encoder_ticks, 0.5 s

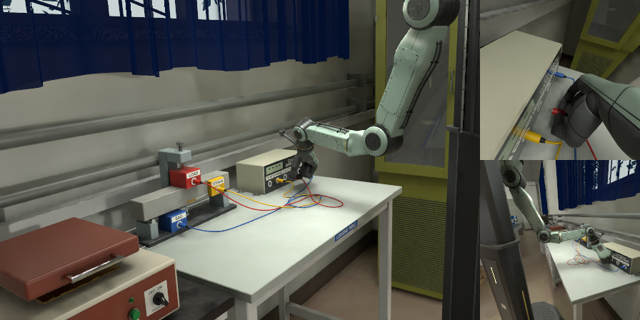R joints 62 16 80 -22 -74 90, 316 -564 880, 39 -16 -91, -76 -62 -21, 1, tips 23 41 129, 25 67 131, 8 54 76, -13 51 67. Torso joints 772. Base. Camera 822 1206 1387, -15 -96 -22, -98 17 -6
2755,2231,2963,1795,1206,3069,1,23,41,129,25,67,131,8,54,76,-13,51,67,772,0,0,2048

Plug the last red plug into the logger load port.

2750,2240,2949,1789,1209,3081,0,23,46,126,26,63,129,8,53,76,-13,51,68,772,0,0,2048
